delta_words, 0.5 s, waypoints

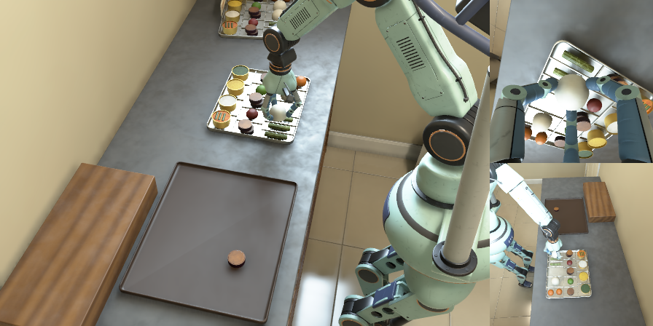R 88 989 1135, 0 100 -1, -96 0 27, 48, tips 0 -31 147, 27 16 146, -29 17 146. Base. Camera 1067, -1 73 68, 100 1 0

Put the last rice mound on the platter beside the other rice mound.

R right 29 down 17 away 91 tipaway 0 close 15t500506498i493496498m506496498 B500500500
